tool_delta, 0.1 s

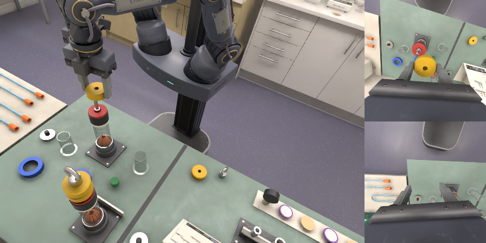R -286 519 709, 0 100 0, 93 0 -36, 74. L -179 430 471, 0 100 0, 94 -1 -33, 58. Camera 762, 9 74 66, 99 -12 0

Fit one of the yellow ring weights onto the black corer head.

R500500500 L511477501501500504488
